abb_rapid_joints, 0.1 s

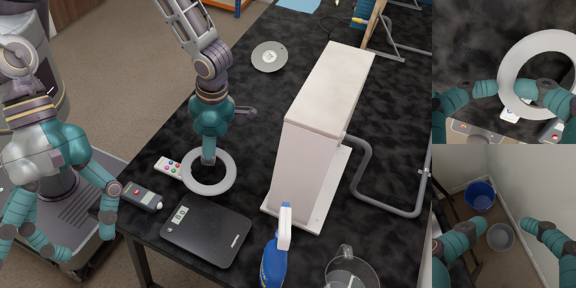R joints 21 28 17 120 -110 40 -162, 747 -397 307, 53 -34 -77, -45 -89 8, 56, tips 0 -44 232, 37 164 207, 0 40 234, -37 164 207. L joints -22 66 -26 81 1 41 122, 763 93 87, -3 6 -100, 39 -92 -7, 22, tips 0 30 209, 37 -132 229, 0 -21 210, -37 -131 229. Torso joints 168. Camera 1128 -597 973, -30 60 -74, 88 47 2
T_ROB_R: MoveAbsJ [20.9,28.3,16.6,120.5,-110.4,40.0,-161.8], vmax, fine, tool0;
T_ROB_R: g_MoveTo 55.9;
T_ROB_R: Set_thumb [0.0,-43.8,231.9];
T_ROB_R: Set_index [36.8,163.9,206.7];
T_ROB_R: Set_middle [0.0,40.4,234.2];
T_ROB_R: Set_ring [-36.8,163.9,206.7];
T_ROB_L: MoveAbsJ [-22.2,66.0,-26.0,80.9,1.5,41.3,121.7], vmax, fine, tool0;
T_ROB_L: g_MoveTo 22.1;
T_ROB_L: Set_thumb [0.0,29.6,209.4];
T_ROB_L: Set_index [36.8,-131.6,229.0];
T_ROB_L: Set_middle [0.0,-20.7,210.4];
T_ROB_L: Set_ring [-36.8,-131.2,229.0];
Set_torso [167.6];

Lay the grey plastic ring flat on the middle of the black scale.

T_ROB_R: MoveAbsJ [20.9,28.3,16.6,120.4,-110.3,40.0,-161.9], vmax, fine, tool0;
T_ROB_R: g_MoveTo 56.2;
T_ROB_R: Set_thumb [0.0,-44.0,232.2];
T_ROB_R: Set_index [36.9,163.2,206.5];
T_ROB_R: Set_middle [0.0,41.5,234.3];
T_ROB_R: Set_ring [-36.9,163.8,206.8];
T_ROB_L: MoveAbsJ [-23.2,69.9,-25.3,73.8,3.0,44.4,124.0], vmax, fine, tool0;
T_ROB_L: g_MoveTo 7.5;
T_ROB_L: Set_thumb [0.0,13.1,199.8];
T_ROB_L: Set_index [36.9,-128.7,229.9];
T_ROB_L: Set_middle [0.0,2.8,196.9];
T_ROB_L: Set_ring [-36.9,-129.1,229.7];
